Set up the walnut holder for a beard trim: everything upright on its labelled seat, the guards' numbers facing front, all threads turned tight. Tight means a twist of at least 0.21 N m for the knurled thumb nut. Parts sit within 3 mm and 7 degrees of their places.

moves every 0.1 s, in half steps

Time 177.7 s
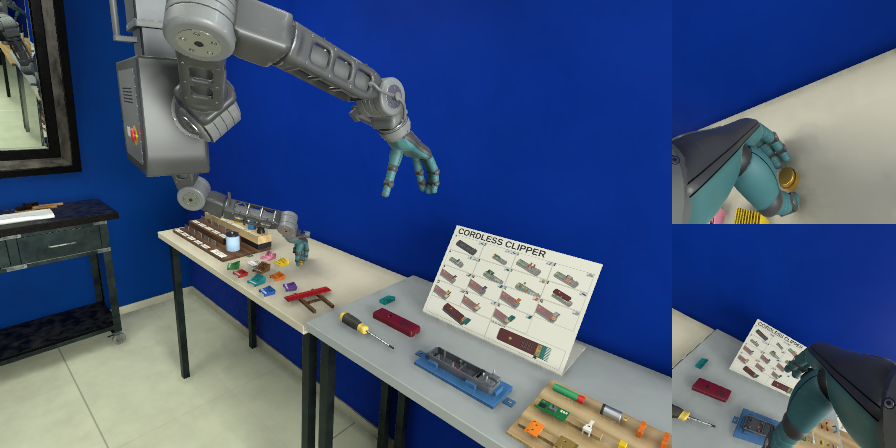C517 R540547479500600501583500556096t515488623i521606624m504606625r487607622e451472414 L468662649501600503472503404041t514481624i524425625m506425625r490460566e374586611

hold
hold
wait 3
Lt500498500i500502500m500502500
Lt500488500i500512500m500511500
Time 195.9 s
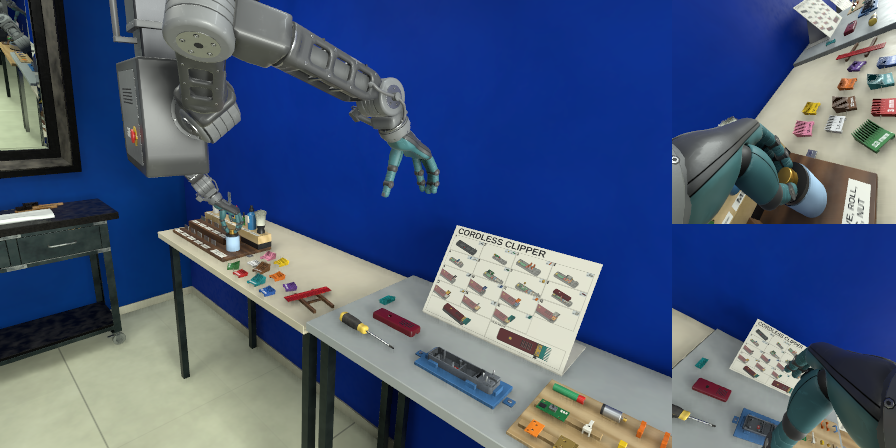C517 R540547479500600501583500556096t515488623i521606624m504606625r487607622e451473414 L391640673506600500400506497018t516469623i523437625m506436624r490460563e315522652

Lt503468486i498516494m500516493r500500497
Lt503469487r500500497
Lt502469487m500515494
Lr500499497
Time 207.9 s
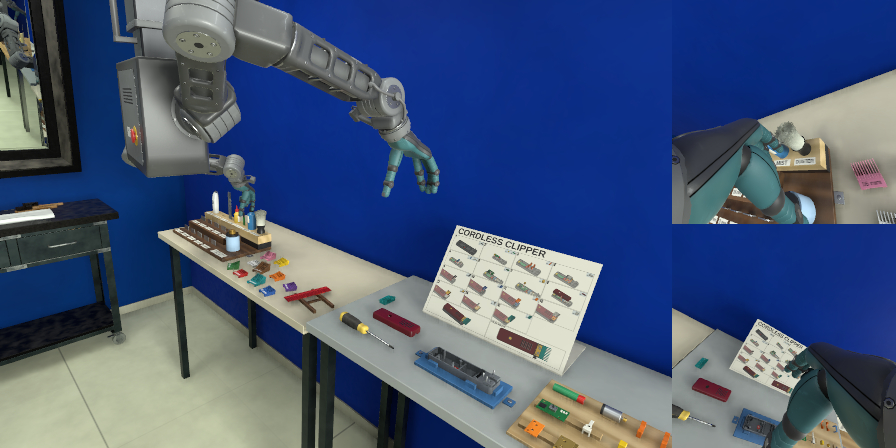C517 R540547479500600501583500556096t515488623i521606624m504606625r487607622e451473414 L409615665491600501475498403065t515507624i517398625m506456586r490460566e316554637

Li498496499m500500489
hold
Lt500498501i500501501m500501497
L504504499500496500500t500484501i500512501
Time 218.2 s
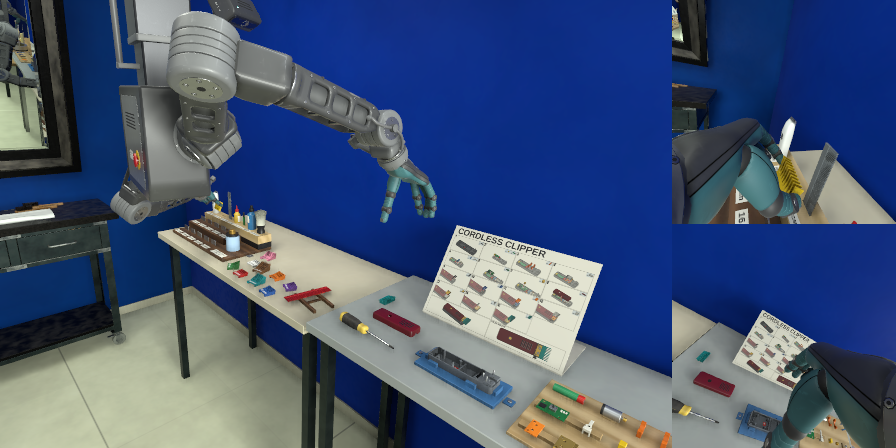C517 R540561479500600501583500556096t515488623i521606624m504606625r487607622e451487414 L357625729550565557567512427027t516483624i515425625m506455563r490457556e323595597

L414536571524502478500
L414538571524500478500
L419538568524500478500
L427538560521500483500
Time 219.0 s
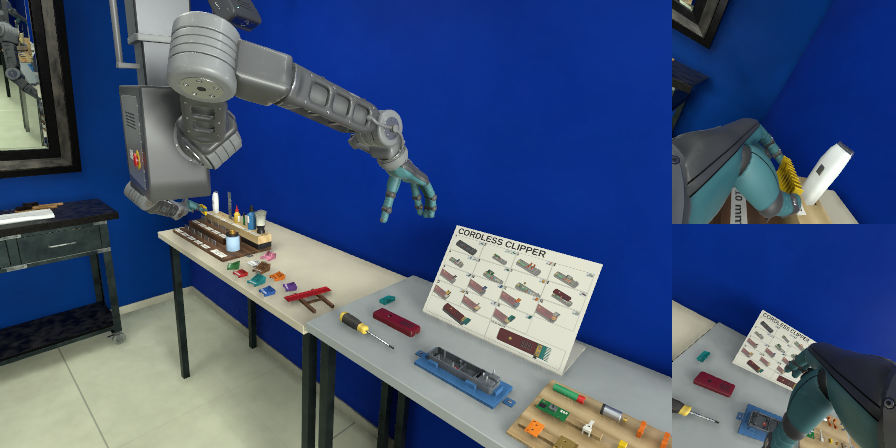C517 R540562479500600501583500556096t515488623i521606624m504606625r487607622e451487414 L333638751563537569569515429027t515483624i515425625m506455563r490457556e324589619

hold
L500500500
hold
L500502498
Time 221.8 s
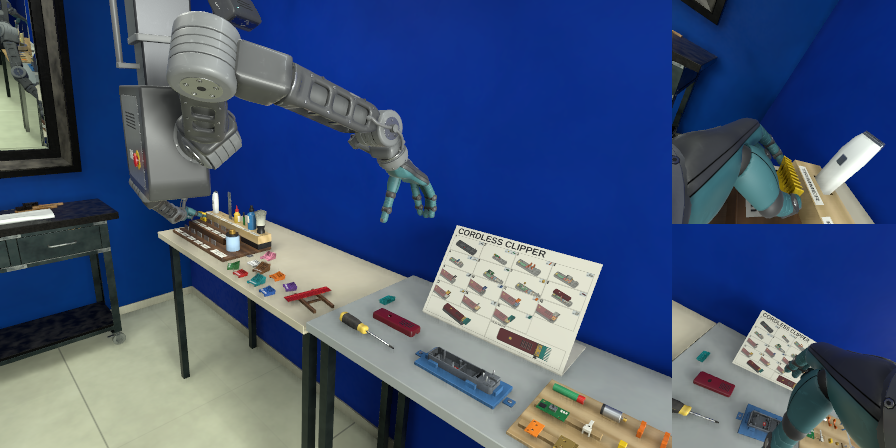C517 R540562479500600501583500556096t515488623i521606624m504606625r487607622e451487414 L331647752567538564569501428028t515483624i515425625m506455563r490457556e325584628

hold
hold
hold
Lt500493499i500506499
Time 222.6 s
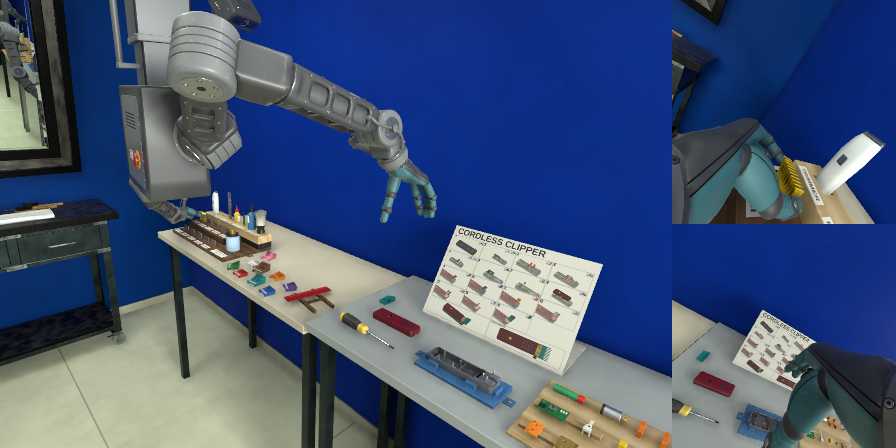C517 R540562479500600501583500556096t515488623i521606624m504606625r487607622e451487414 L331647752567538564569501428033t515487624i515422625m506455563r490457556e325584628

Li500495500m500500506r500501505
Lt500502500m500501507r500501505
Lm500500506r500501506
Lm500500505r500501505
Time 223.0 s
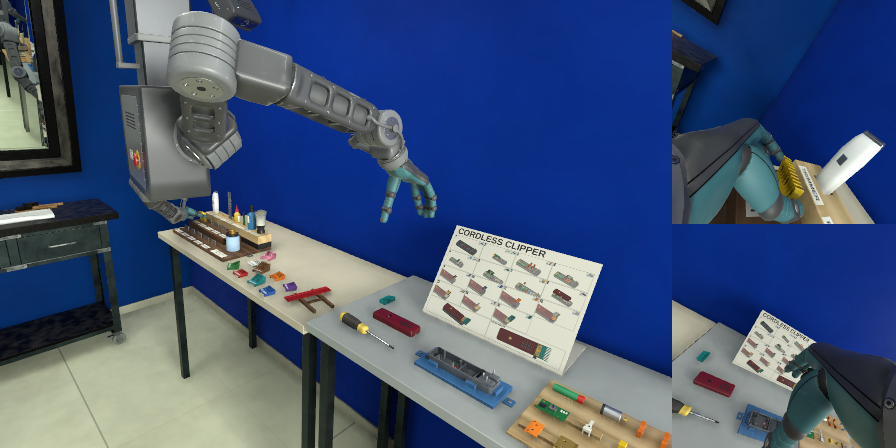C517 R540562479500600501583500556096t515488623i521606624m504606625r487607622e451487414 L331647752567538564569501428037t515490624i515418625m506456572r490459563e325584628

Li500499500m500500503r500501504
L497498497m500500502
L494492493
L488486484
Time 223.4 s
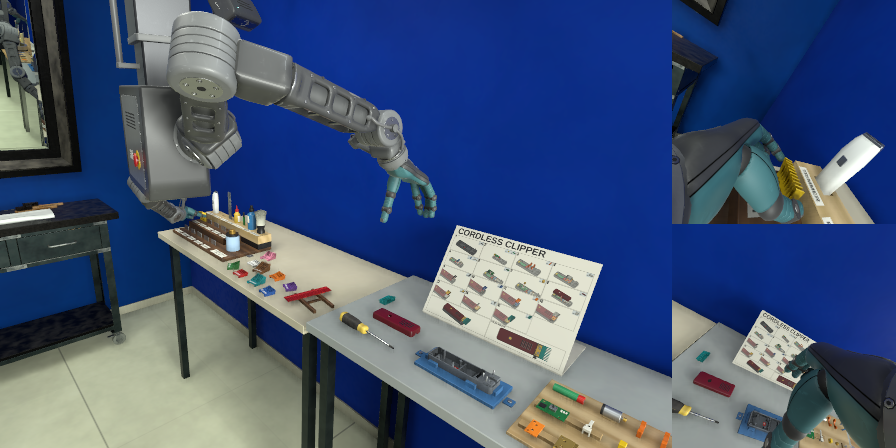C517 R540562479500600501583500556096t515488623i521606624m504606625r487607622e451487414 L330646751567538564569501428038t515490624i515417625m506456574r490460566e323584626

L484476477500502500500
L494472463497504505500
L510468446492506512500
L533470431488506521500
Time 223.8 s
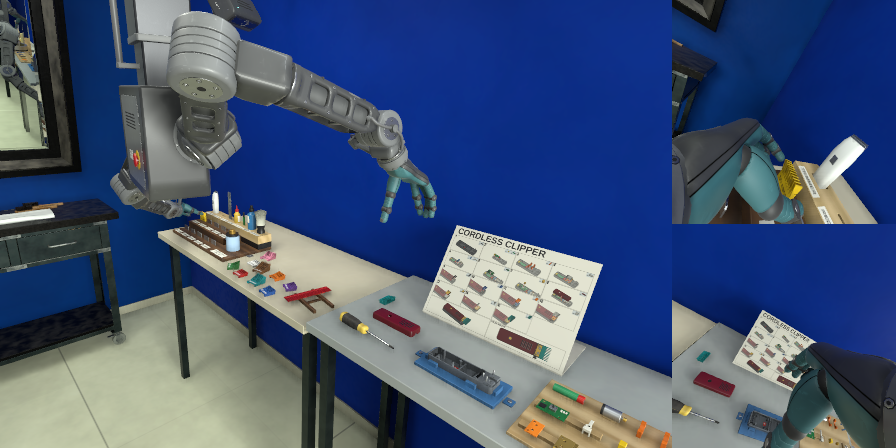C517 R540562479500600501583500556096t515488623i521606624m504606625r487607622e451487414 L330640742566544561567502426038t515490624i515417625m506456574r490460566e314584615

L551474419486510528500
L562478414484512530500
L566482413483512533500
L566484413483512533500e475486442
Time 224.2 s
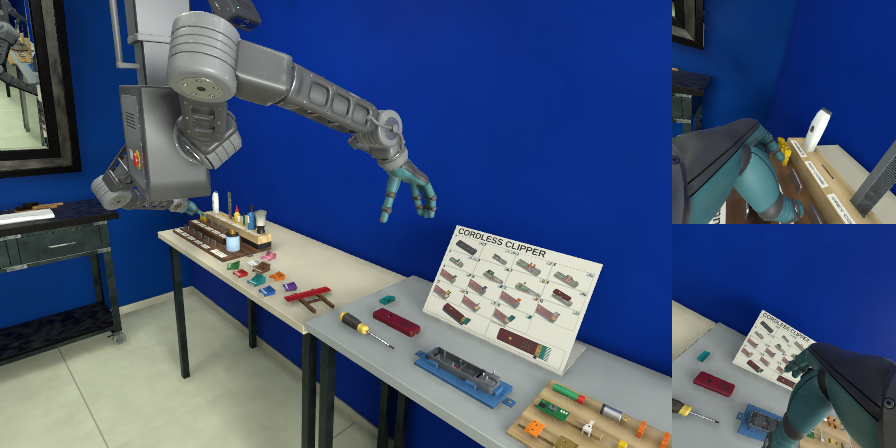C517 R540562479500600501583500556096t515488623i521606624m504606625r487607622e451487414 L342636724557565551561508421038t515490624i515417625m506456574r490460566e307584597

L568486413482512531500e473480453
L568488413482512531500e475478463
L568488413482512531500e479480472
L570488412483514533500e481482482
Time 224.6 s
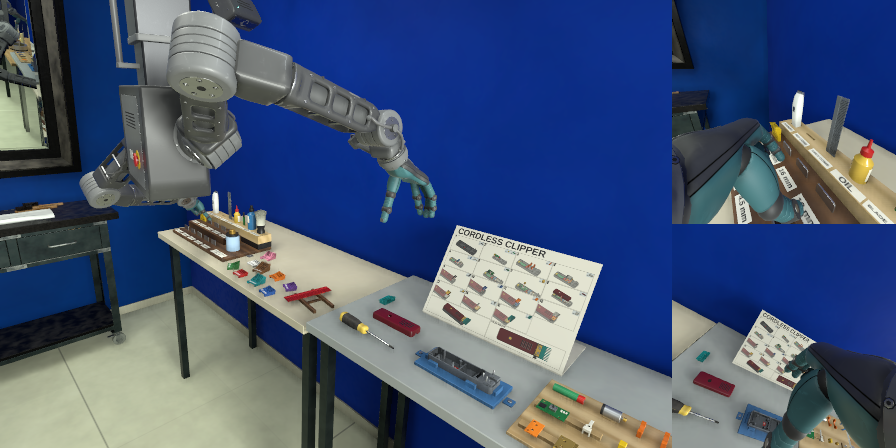C517 R540562479500600501583500556096t515488623i521606624m504606625r487607622e451487414 L354634705543582538553511416038t515490624i515417625m506456574r490460566e302580589

L568488411483512533500e486486491
L568488411483512533500e492490500
L570488412482512531500e496494509
L570490412480512531500e502502520
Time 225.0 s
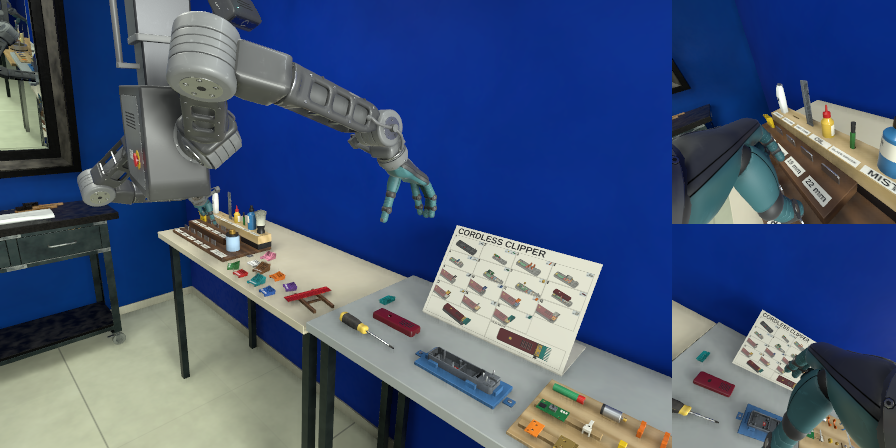C517 R540562479500600501583500556096t515488623i521606624m504606625r487607622e451487414 L367632686525594525543512411038t515490624i515417625m506456574r490460566e301578587

L570490412481512533500e511510528
L570490412481512533500e519518537
L571490414481512533500e528526543
L569496415481512533500e539534546
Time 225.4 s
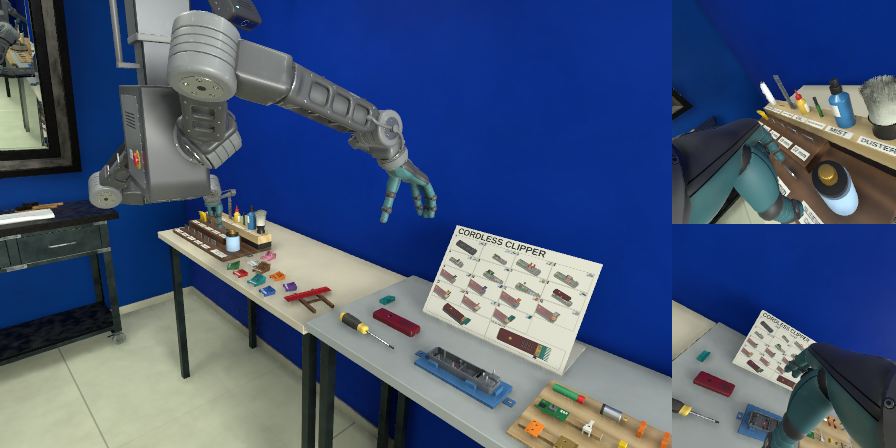C517 R540562479500600501583500556096t515488623i521606624m504606625r487607622e451487414 L380630667503599512534510406038t515490624i515417625m506456574r490460566e304581593

L569506415483512533500e551540546
L565522417482512531500e560546540
L562540422484512530500e568548528
L559556427484510528500e573546516
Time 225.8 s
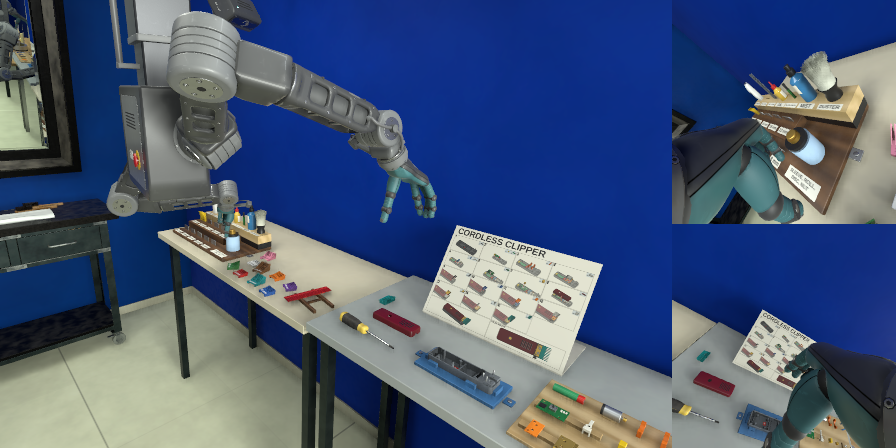C517 R540562479500600501583500556096t515488623i521606624m504606625r487607622e451487414 L392635649482598502525506403038t515490624i515417625m506456574r490460566e316590600

L557564427486508528500e575544505
L552568433487508523500e571538498
L544566443488508521500
L530556460491506514500
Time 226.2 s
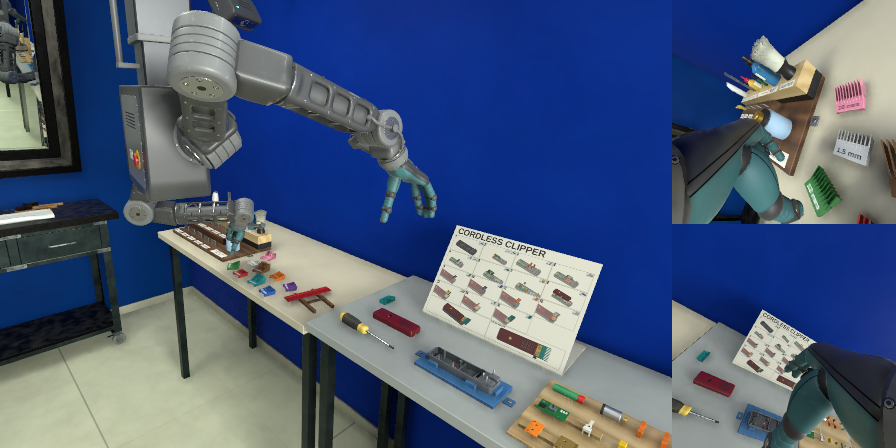C517 R540562479500600501583500556096t515488623i521606624m504606625r487607622e451487414 L400647637467594495520502402038t515490624i515417625m506456574r490460566e330598600

L517540478494504508500
L506522490
hold
L500502500
hold
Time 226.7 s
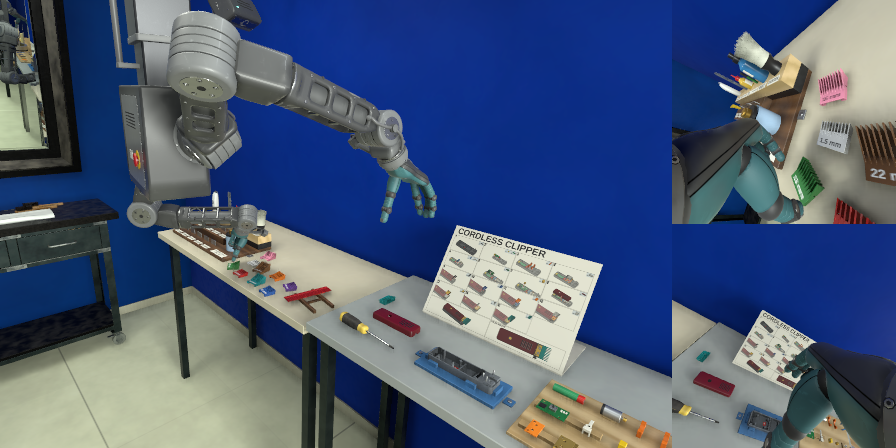C517 R540562479500600501583500556096t515488623i521606624m504606625r487607622e451487414 L402653634464593493518500402038t515490624i515417625m506456574r490460566e334600599

hold
L500504502
L503510503
L505516503
L505522503500500502500
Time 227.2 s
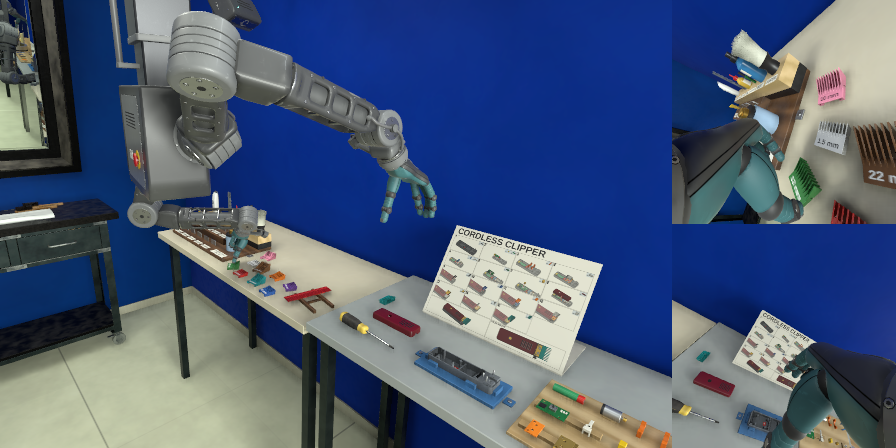C517 R540562479500600501583500556096t515488623i521606624m504606625r487607622e451487414 L403655635464593493518500402038t515490624i515417625m506456574r490460566e334600599

L502530502
L502534502
L500530500
L500522500
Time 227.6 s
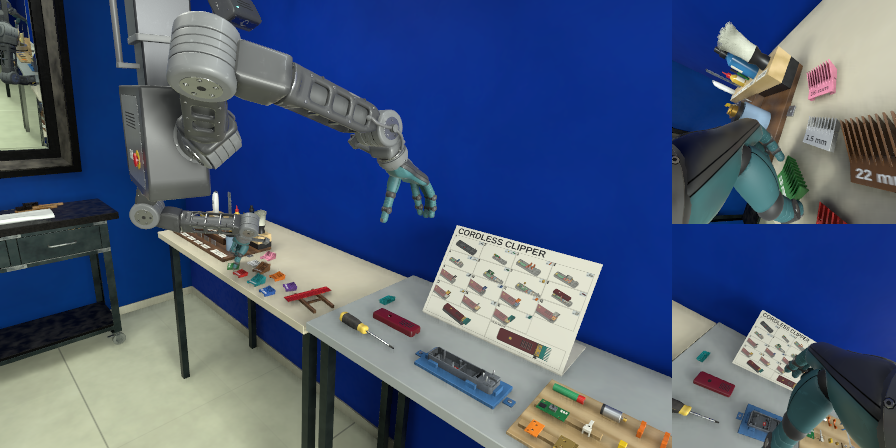C517 R540562479500600501583500556096t515488623i521606624m504606625r487607622e451487414 L403661635463593493518500402038t515490624i515417625m506456574r490460566e336601598

L500512500
hold
hold
hold
Lt500489500i500506500
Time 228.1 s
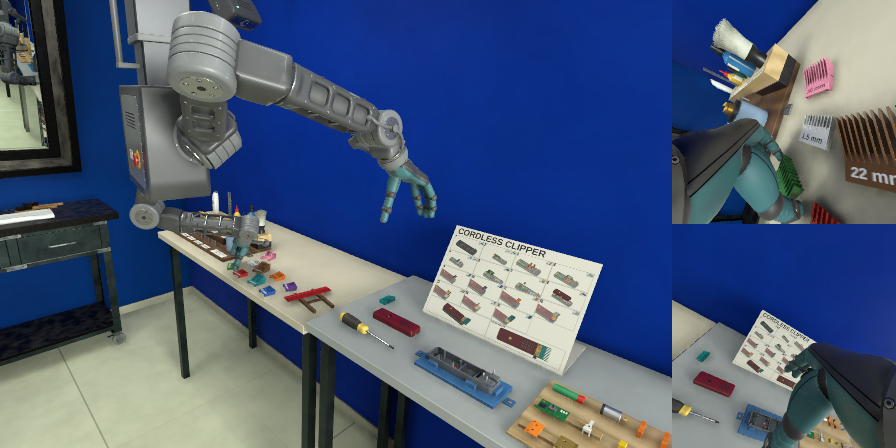C517 R540562479500600501583500556096t515488623i521606624m504606625r487607622e451487414 L403663635463593493518500402037t515489624i515417625m506456574r490460566e336601598

hold
Lt500496500i500505500
Lt500502500i500501500
Lt500497500i500506500m500500499r500500499
Lt501490498i501510499m500500497r500500497
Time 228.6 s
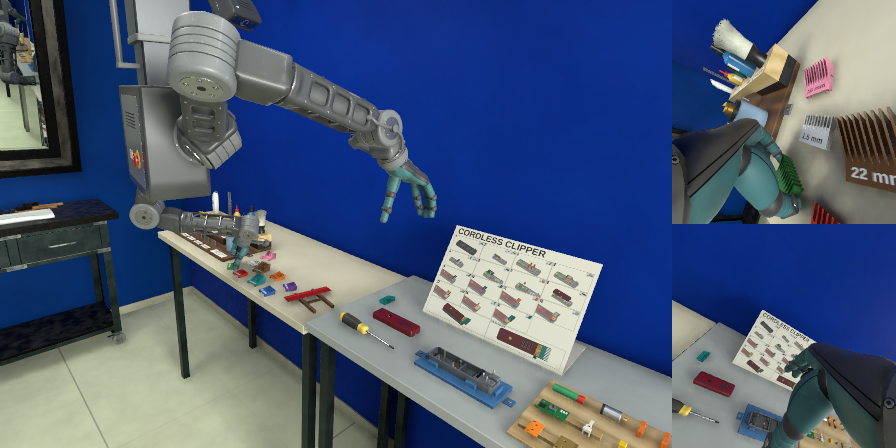C517 R540562479500600501583500556096t515488623i521606624m504606625r487607622e451487414 L403663635463593493518500402029t515484625i515423625m506456574r490460566e336601598

Lt501487498i501512499
Li501511498m500500497r500500497
L500498500t501487498i502514498m500500497r500500497
Lm500500497r500500497
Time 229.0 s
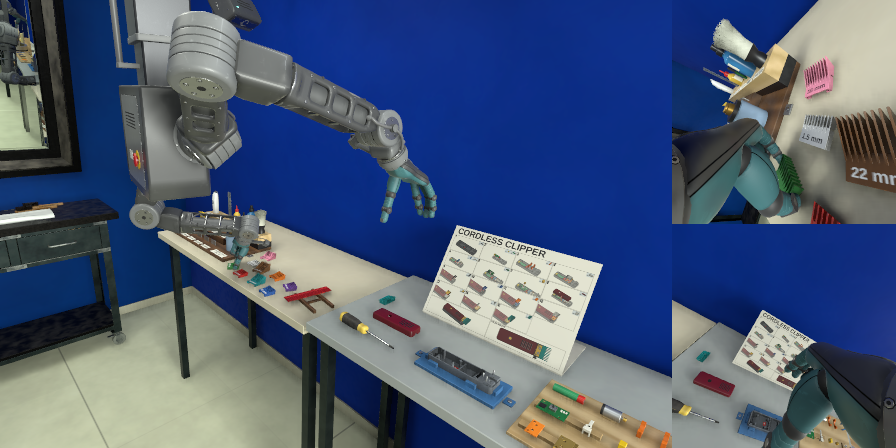C517 R540562479500600501583500556096t515488623i521606624m504606625r487607622e451487414 L403662635463593493518500402027t515482624i515424625m506456570r490459562e336601598

Li501513498m500500497r500500497
Lm500500497r500499497
L500496500
L500488500m500500497r500499498
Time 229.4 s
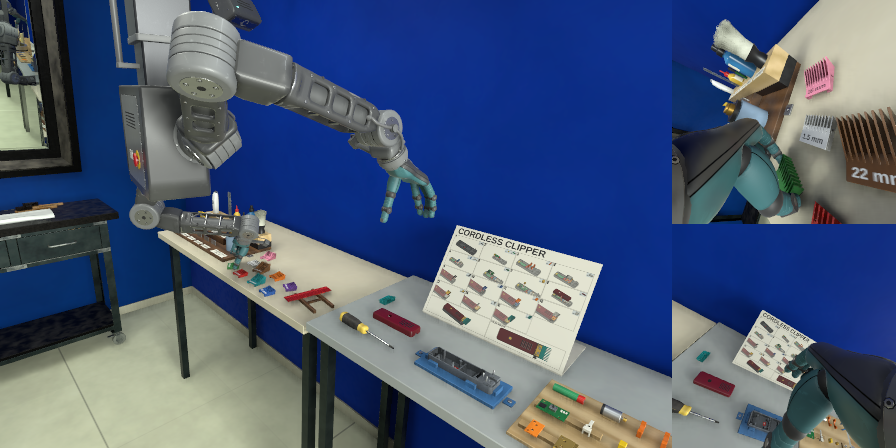C517 R540562479500600501583500556096t515488623i521606624m504606625r487607622e451487414 L403662635463593493518500402027t515482624i515424625m506456566r490459558e336601598

L495470505502498498500
L489450515505498493500
L480434531508496488500m500499498r499499499e461482517
L470424548511494483500
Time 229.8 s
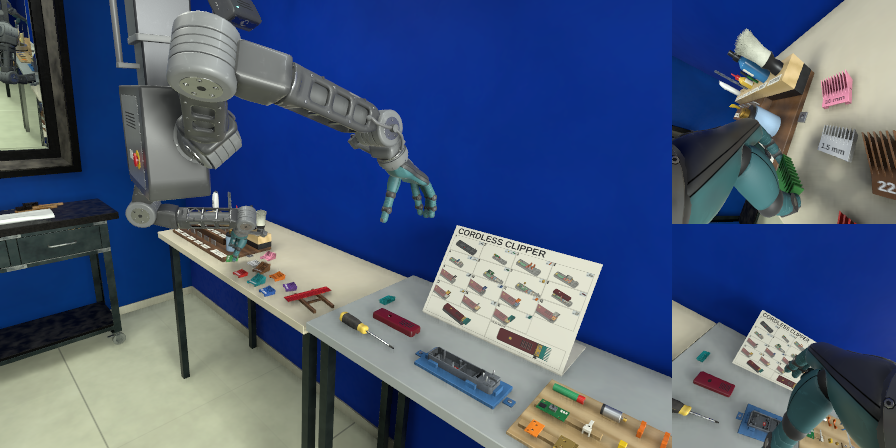C517 R540562479500600501583500556096t515488623i521606624m504606625r487607622e451487414 L402655637467594495519501402027t515482624i515424625m506456564r490458557e332599599

L463418562514494478500
L457416565515494476500
L456422567517494474500
L454432570519492473500e434456501
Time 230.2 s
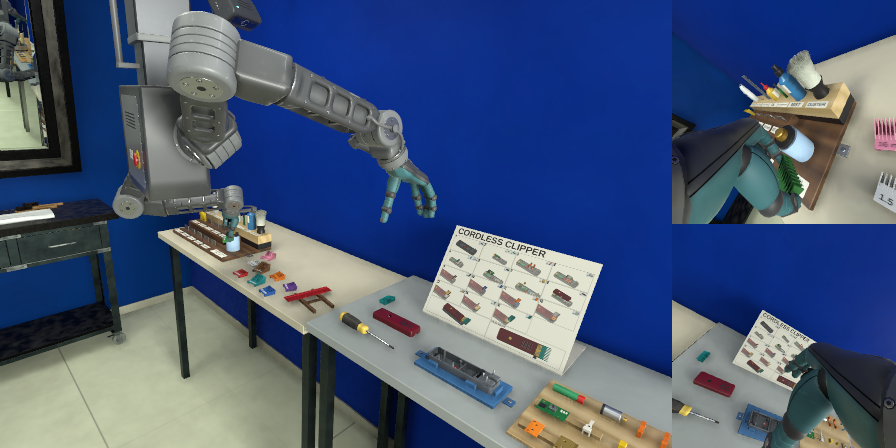C517 R540562479500600501583500556096t515488623i521606624m504606625r487607622e451487414 L394636652484599504525508403027t515482624i515424625m506455562r489457556e318591602

L451448575520492471500e437456492
L448466579520492469500e440456481
L447482582520490469500e448460469
L445492584522490468500e457464465
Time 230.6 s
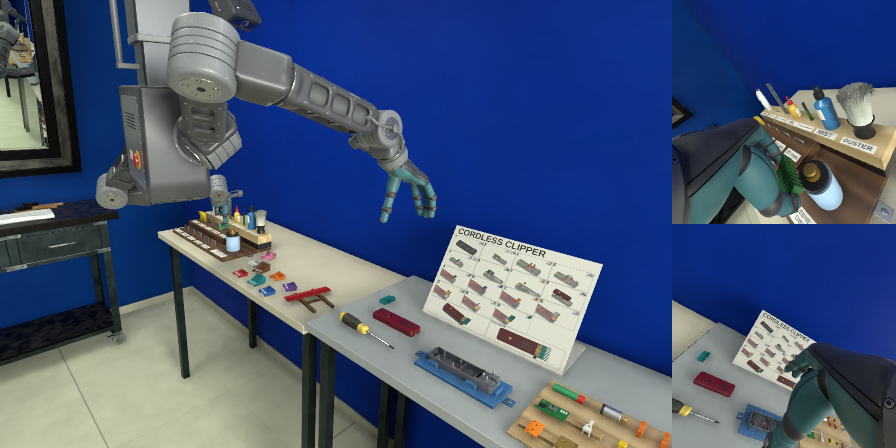C517 R540562479500600501583500556096t515488623i521606624m504606625r487607622e451487414 L384628668505598517533514407027t515482624i515424625m506455562r489457556e306582598

L445500584523490466500e467472462
L443508583521490466500e477482462
L445512582522490468500e489490468
L445516584522490468500e500500471
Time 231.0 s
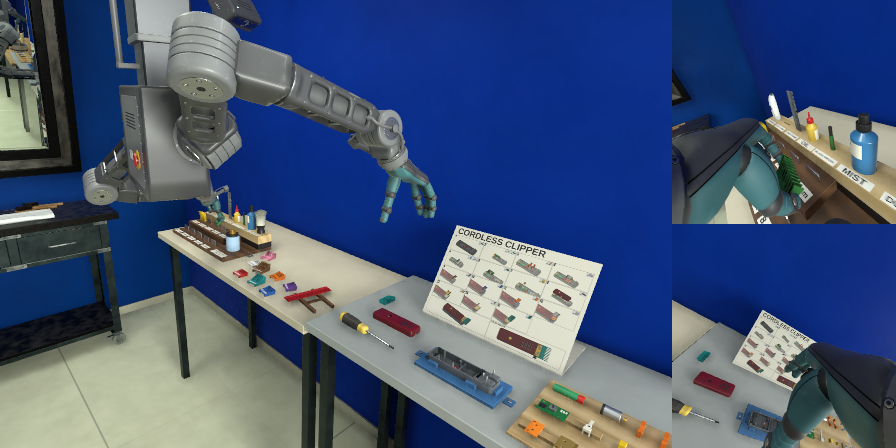C517 R540562479500600501583500556096t515488623i521606624m504606625r487607622e451487414 L374628686526591532543519412027t515482624i515424625m506455562r489457556e301578592

L445516584523492466500e509510477
L445516584523490466500e516522482
L445518584521490466500e526530490
L445518584522490468500e538538497
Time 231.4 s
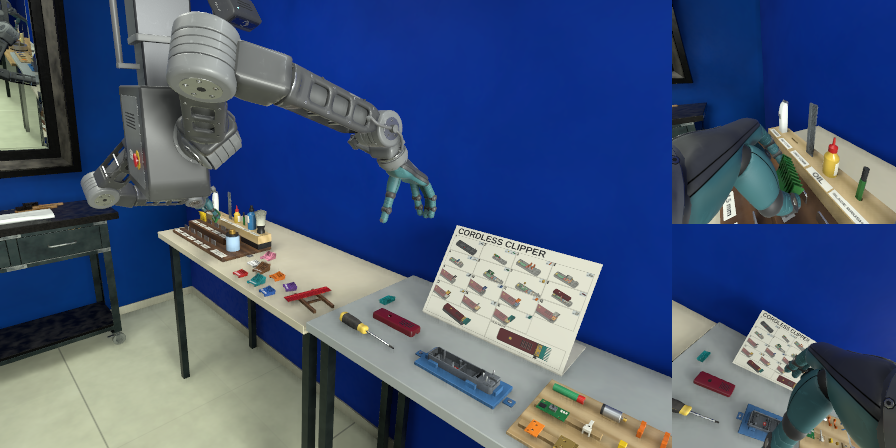C517 R540562479500600501583500556096t515488623i521606624m504606625r487607622e451487414 L363630705544577547553520418027t515482624i515424625m506455562r489457556e303581589

L448518586522490468500e548544505
L448518586521490466500e560550513
L450518585521490466500e571554523
L449520583522490468500e579554533
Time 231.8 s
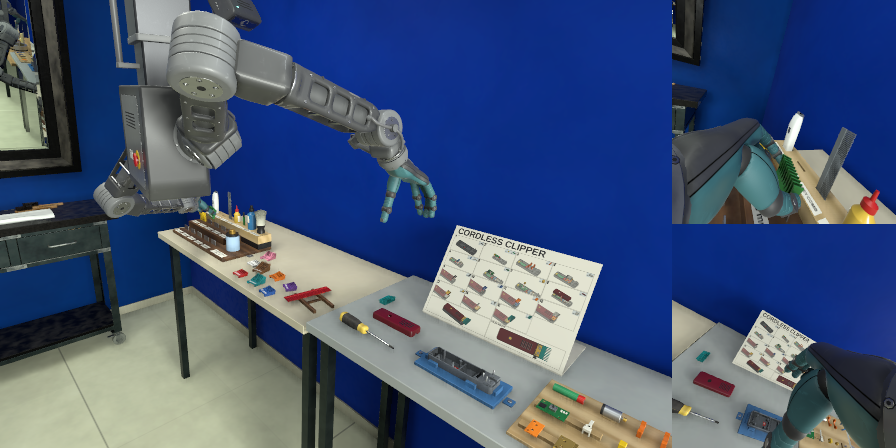C517 R540562479500600501583500556096t515488623i521606624m504606625r487607622e451487414 L352632723556557560562518424027t515482624i515424625m506455562r489457556e314590592

L454524578520490471500
L464528566517492474500
L477530544510494481500
L491528523
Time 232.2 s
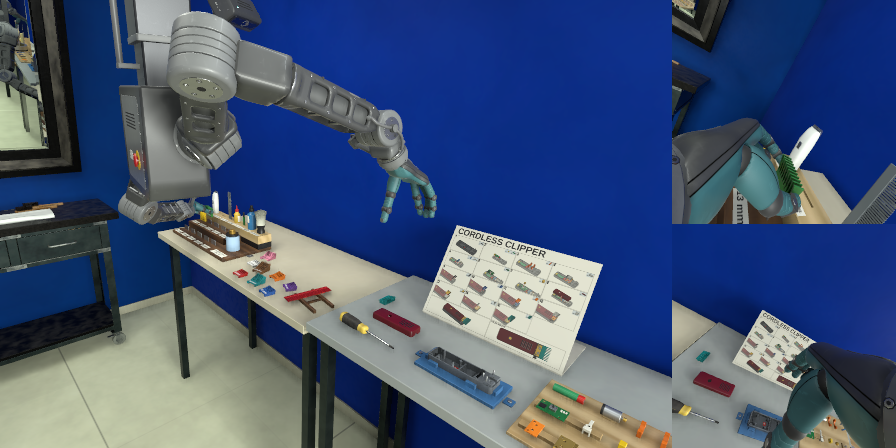C517 R540562479500600501583500556096t515488623i521606624m504606625r487607622e451487414 L345636737562538568569515429027t515482624i515424625m506455562r489457556e329597601

L497520507502498498500
L500510502
hold
hold
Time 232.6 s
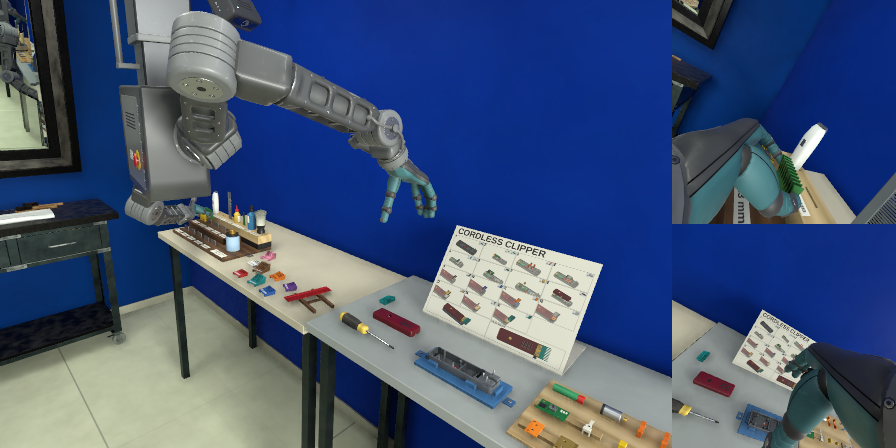C517 R540562479500600501583500556096t515488623i521606624m504606625r487607622e451487414 L344639738562537569570514430027t515482624i515424625m506455562r489457556e332599602

L500500500
L500502498
L500508498
L500512498500500502500
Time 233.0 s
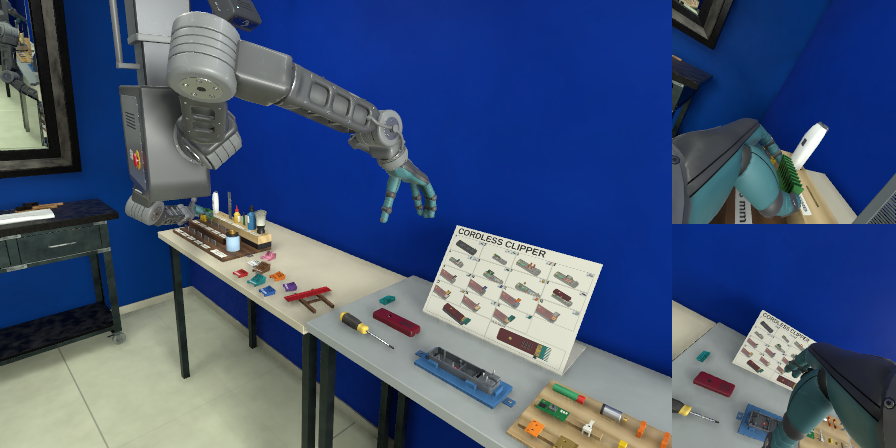C517 R540562479500600501583500556096t515488623i521606624m504606625r487607622e451487414 L344640738562537569570514430027t515482624i515424625m506455562r489457556e332599602

L500512498
L500510498t500487498
L502508502
L505504505
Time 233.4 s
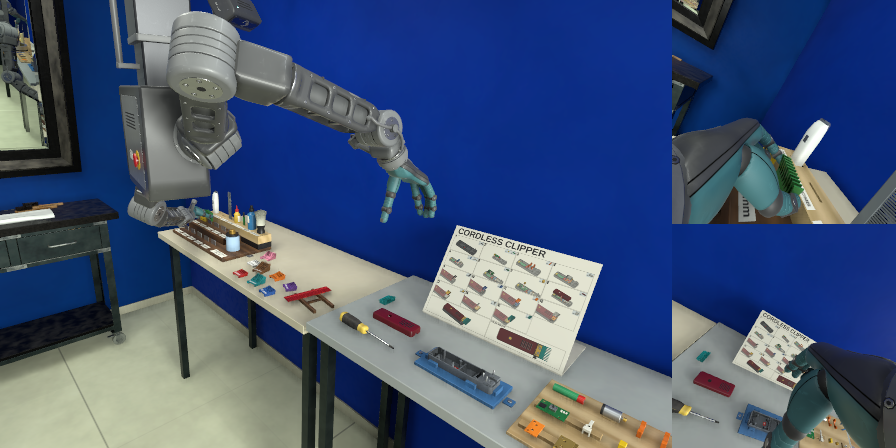C517 R540562479500600501583500556096t515488623i521606624m504606625r487607622e451487414 L344642737562538569570515430027t515482624i515424625m506455562r489457556e334599602

L502502508
L495502507
L493504506498500498500
L495506505495500495500
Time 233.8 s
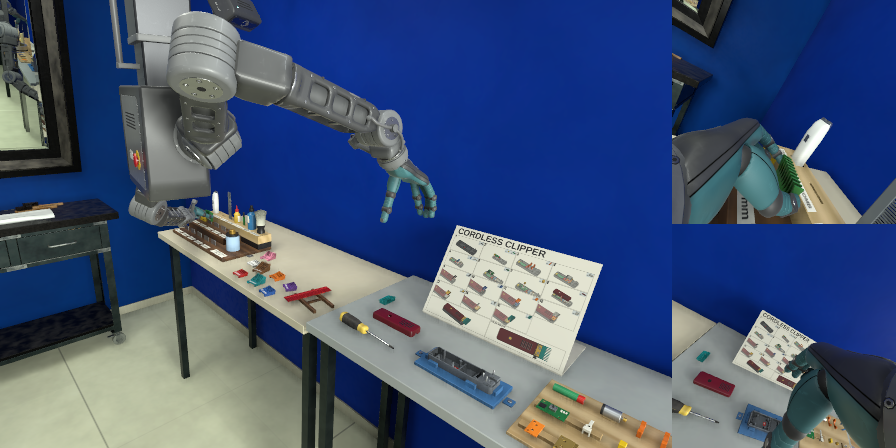C517 R540562479500600501583500556096t515488623i521606624m504606625r487607622e451487414 L344642739562538569570514430027t515482624i515424625m506455562r489457556e334599604

L495508503490502492500
L495510503488502491500
L495510503490502490500
L496512501492502492500
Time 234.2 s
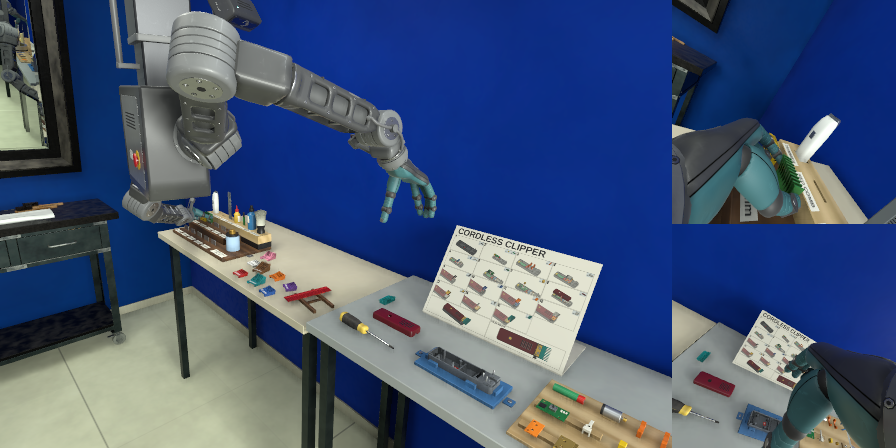C517 R540562479500600501583500556096t515488623i521606624m504606625r487607622e451487414 L343645739566538565569503428027t515482624i515424625m506455562r489457556e328596607

L496512499495500495500
L498510500498500498500
L500512500
L500512500
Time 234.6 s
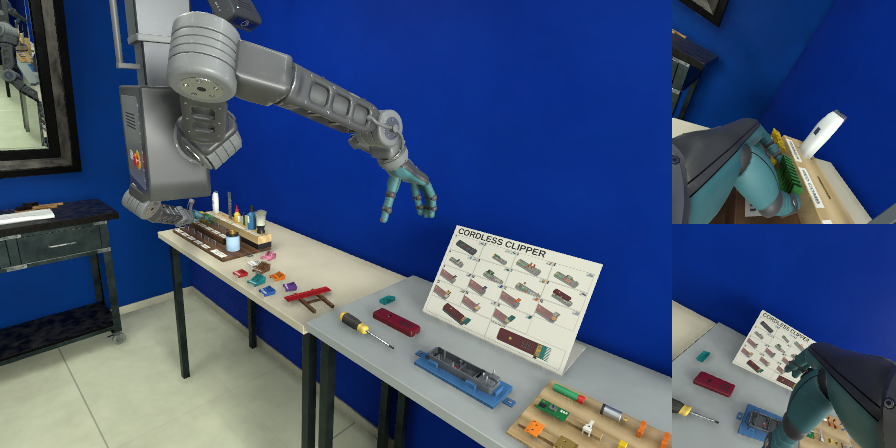C517 R540562479500600501583500556096t515488623i521606624m504606625r487607622e451487414 L343647739566538564569501428027t515482624i515424625m506455562r489457556e327595608

L500510500
hold
L500500500
hold
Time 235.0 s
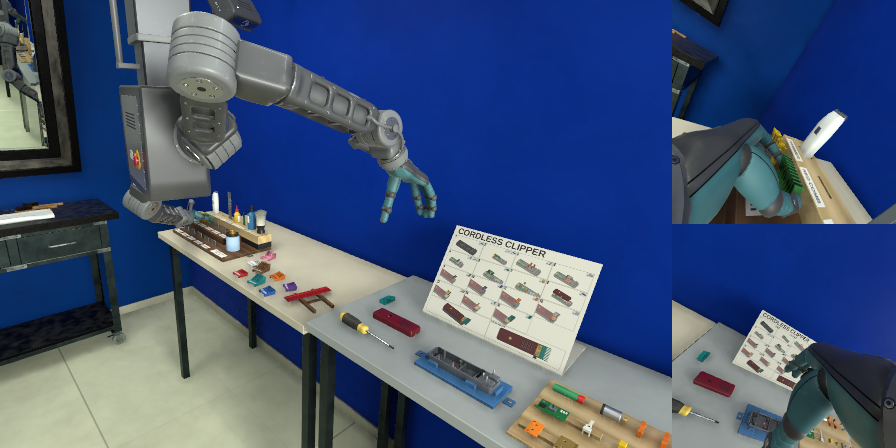C517 R540562479500600501583500556096t515488623i521606624m504606625r487607622e451487414 L343647739566538564569501428027t515482624i515424625m506455562r489457556e327595608

L500500500
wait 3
Lt499491499i501508499
Lt500498500i500502500
Lt500501500i500498500
Lt500503500i500496500
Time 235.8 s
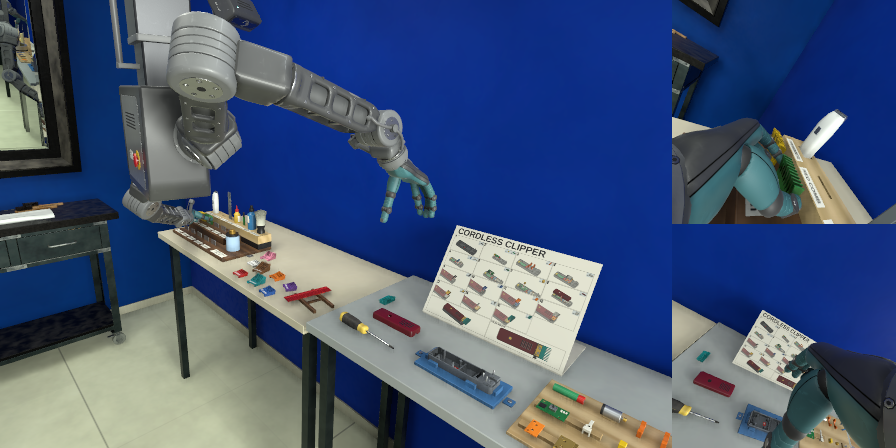C517 R540562479500600501583500556096t515488623i521606624m504606625r487607622e451487414 L343647739566539564569501428029t515484625i515423625m506455562r489457556e327595608

L500500500t500506500i500494500m500500501r500500501
Lm500501505r500501505
Lt500503500i500498500m500501506r501503506
Lm500500506r501502507
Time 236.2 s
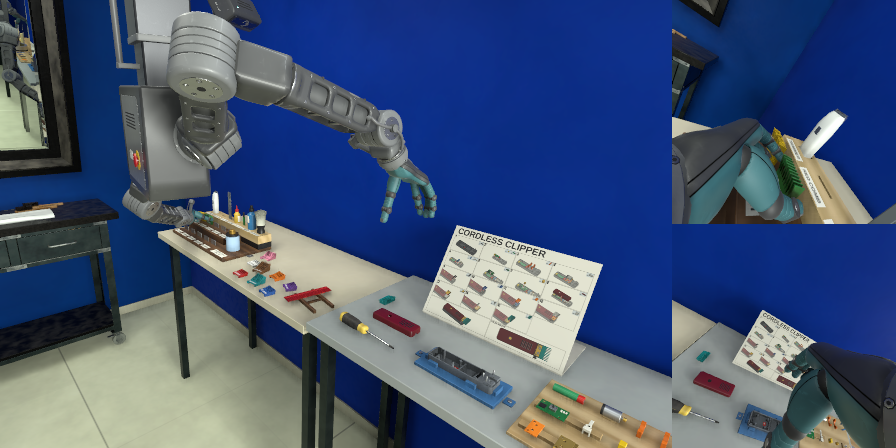C517 R540562479500600501583500556096t515488623i521606624m504606625r487607622e451487414 L343647739566539564569501428037t515489625i515418625m506456567r490459560e327595608

Lm500500506
Lm500500505r500500503
L498498498
L495494495m500500502r500500501
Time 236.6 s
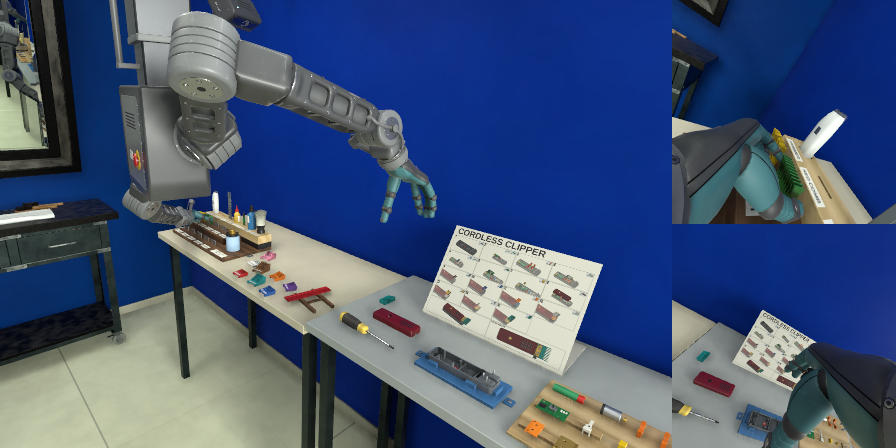C517 R540562479500600501583500556096t515488623i521606624m504606625r487607622e451487414 L343647739566539564569501428037t515489624i515418625m506456573r490460565e327595608

L489488488
L485482479498500500500
L485478469495500503500
L493482459490500509500
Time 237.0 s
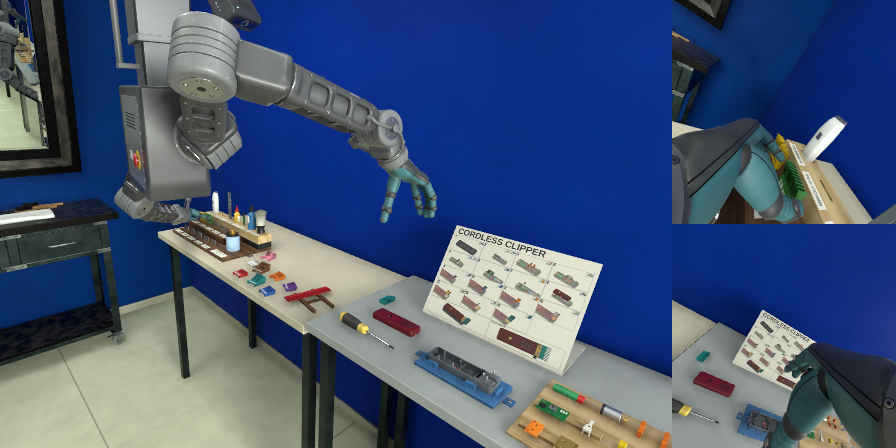C517 R540562479500600501583500556096t515488623i521606624m504606625r487607622e451487414 L340643735566540564569501428037t515489624i515418625m506456574r490460566e321593603

L505490450485498514500
L519496440478498519500
L528502434472498523500
L528502432473498525500e442450487
